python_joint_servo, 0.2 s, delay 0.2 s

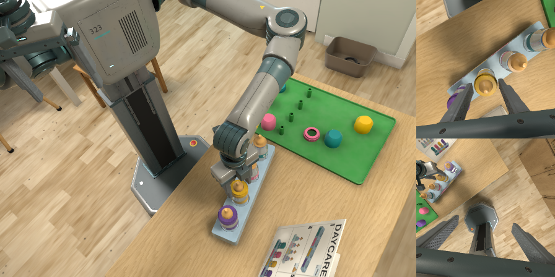R joints 135 49 -84 128 -42 100 -64, 338 -218 545, 0 1 -100, -50 -87 -1, 128. L joints 84 15 -98 88 85 -80 -110, 616 5 136, 0 0 -100, 7 100 0, 62. Torso joints 856. Base. Camera 946 -227 998, -51 26 -82, 63 76 -14
right.servo_j([2.350, 0.854, -1.469, 2.238, -0.734, 1.753, -1.123])
right.gripper.move(0.128)
left.servo_j([1.474, 0.254, -1.710, 1.537, 1.480, -1.404, -1.916])
left.gripper.move(0.062)
torso.move(0.856)
base.move(0.000, 0.000, 0.000)

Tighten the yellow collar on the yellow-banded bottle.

right.servo_j([2.347, 0.856, -1.470, 2.245, -0.738, 1.748, -1.121])
left.servo_j([1.447, 0.258, -1.676, 1.534, 1.456, -1.429, -0.835])
torso.move(0.859)
